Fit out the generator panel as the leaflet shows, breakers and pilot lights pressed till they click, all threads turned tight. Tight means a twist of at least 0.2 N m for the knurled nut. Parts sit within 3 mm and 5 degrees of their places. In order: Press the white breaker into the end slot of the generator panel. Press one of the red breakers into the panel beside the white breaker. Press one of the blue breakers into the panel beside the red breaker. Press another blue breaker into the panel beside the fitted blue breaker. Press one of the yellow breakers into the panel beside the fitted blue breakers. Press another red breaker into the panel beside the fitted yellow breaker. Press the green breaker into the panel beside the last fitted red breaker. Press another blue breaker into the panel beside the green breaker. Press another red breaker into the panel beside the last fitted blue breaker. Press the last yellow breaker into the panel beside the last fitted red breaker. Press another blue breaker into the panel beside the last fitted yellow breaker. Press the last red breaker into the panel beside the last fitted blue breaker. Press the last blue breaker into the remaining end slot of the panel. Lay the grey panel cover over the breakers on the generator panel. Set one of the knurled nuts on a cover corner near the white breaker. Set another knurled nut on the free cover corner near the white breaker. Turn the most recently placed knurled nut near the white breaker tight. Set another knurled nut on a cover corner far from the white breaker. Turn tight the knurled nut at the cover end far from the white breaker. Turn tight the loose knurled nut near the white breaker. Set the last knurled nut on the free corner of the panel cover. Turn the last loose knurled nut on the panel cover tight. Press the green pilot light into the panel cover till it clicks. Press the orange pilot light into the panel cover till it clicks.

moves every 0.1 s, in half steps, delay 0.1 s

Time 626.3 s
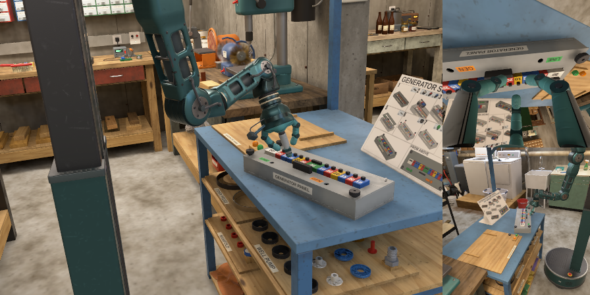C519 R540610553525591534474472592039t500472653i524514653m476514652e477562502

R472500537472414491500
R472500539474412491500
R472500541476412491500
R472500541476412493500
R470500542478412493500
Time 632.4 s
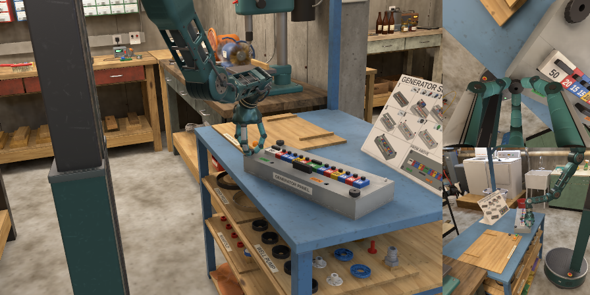C519 R517624586504600491549490413020t500481652i516509651m484509652e486555521

R500500498502614498500i479487487m521486486
R498498498502606496500i479487487m521486486
R498500500500592496500i479487487m521486486
R500500500502556498500i479487487m521486486
R500498500502522498500i479487487m521486486
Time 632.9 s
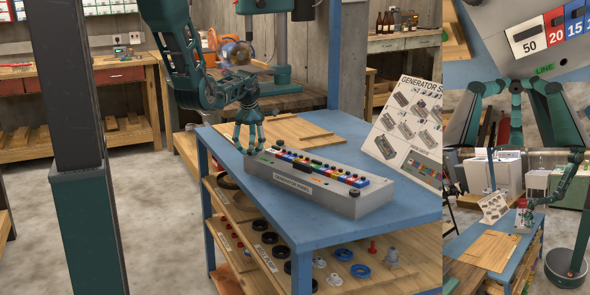C519 R517624585496600491469490405020t500481652i516509651m484509652e481558517

Ri479487487m521486486
Ri480487487m521486486
R498498500500498498500t500515493i484490491m517489490
R498498500500490498500t500505498i494496497m506496497
R498498500500478500500t500499500i501500500m499500500
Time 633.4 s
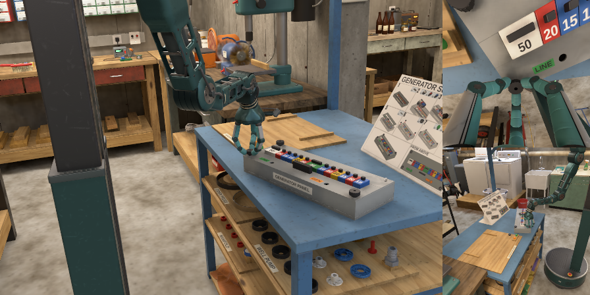C519 R517624585497600491469491405021t500480653i516509652m484509652e480558516

R498498502500460500500t500499500m499501500
R498500502500438500500t500499500i501501500m498501500
R500500500500414500500t500499500i501501500m498501500
R500500500500396500500t500497499i502501499m497502500
R502498502502388500500
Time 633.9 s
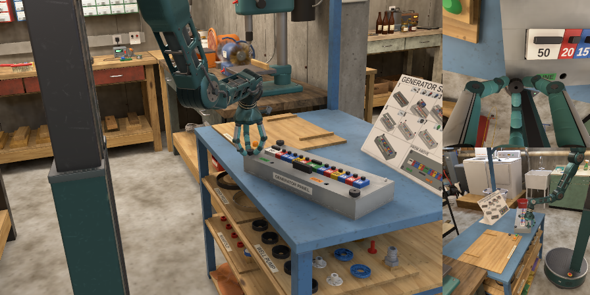C519 R516624585503600491530490405028t500476653i519511652m481511652e484556519

R502498502502388500500
R502498500500386500500
R500500498500386500500i501501500m499501500
R500500500500386502500i501501501
R500500500498388502500
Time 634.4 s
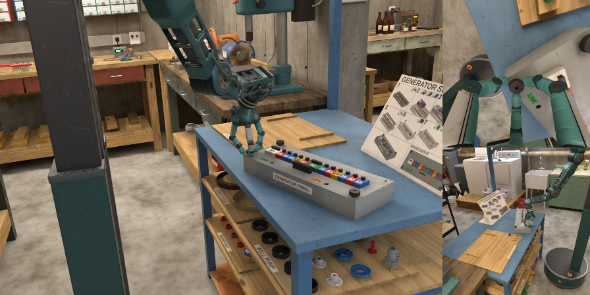C519 R516624585509600498597491476032t500475652i521512652m479512652e492549529

R500498500498388500500m499501501
R500498500500388500500
R500498500500386500500
R500498498500386500500
R500500498500386500500i501500500
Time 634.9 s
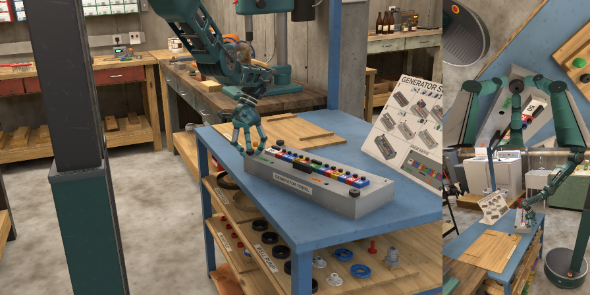C519 R516623585507600507571490570034t500475652i521512652m478513653e494540540

R500500500498388500500
R500500502498386498500
R500500502500386498500
R500500500500386500500
R500500500500388500500
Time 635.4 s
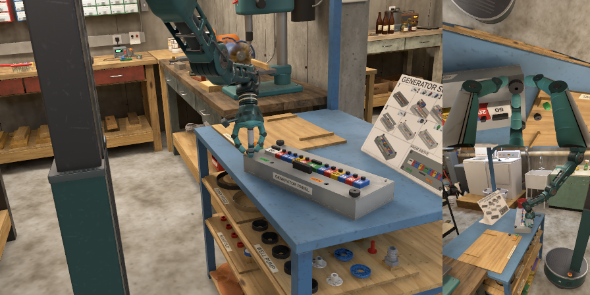C519 R517623586498600509477491597034t500475652i522513652m478513653e488543540

R500500500500388500500
R500500498500386498500
R500500500500386498500
R500502500500386500500
R500500500500388500500
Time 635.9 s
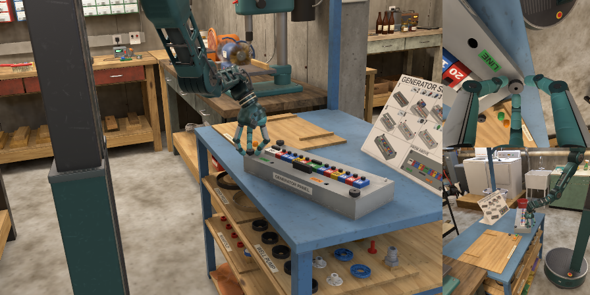C519 R517623586491600502405491531034t500475652i522513652m478513653e481552530

R500500498502388500500
R498500500502388500500
R498500500502388500500
R500500500502396500500
R502502500502410500500
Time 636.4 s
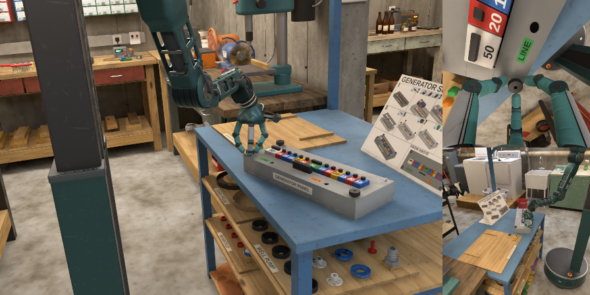C519 R516623586492600494422490438034t500475652i522513652m478513653e479557519

R502500500502446498500
R500500500500478498500
R500500500500496500500
hold
hold
